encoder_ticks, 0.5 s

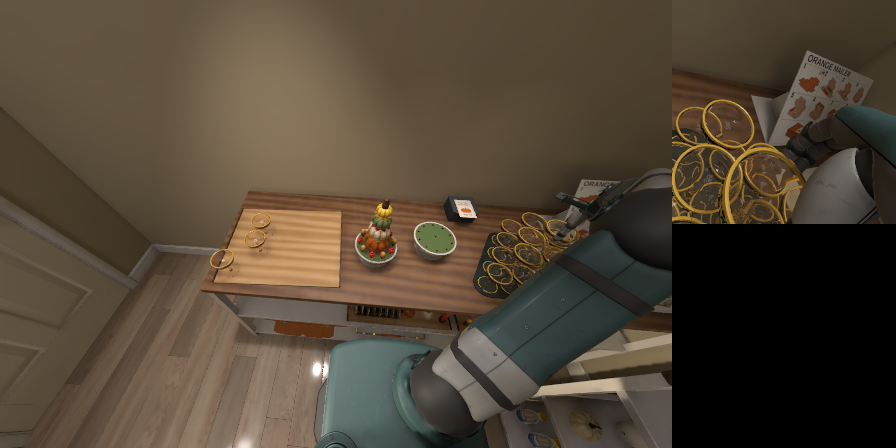R joints 48 32 87 24 0, 510 -476 316, 0 0 -100, 67 -74 0, 75, tips 15 1 124, 21 92 125, 4 91 125. Torso joints 671. Base. Camera 17 180 858, 63 6 -77, 10 -100 0
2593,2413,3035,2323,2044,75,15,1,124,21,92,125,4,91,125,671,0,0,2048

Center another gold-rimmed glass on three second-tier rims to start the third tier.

2593,2416,3037,2316,2044,80,15,-3,125,21,95,125,4,94,125,671,0,0,2048
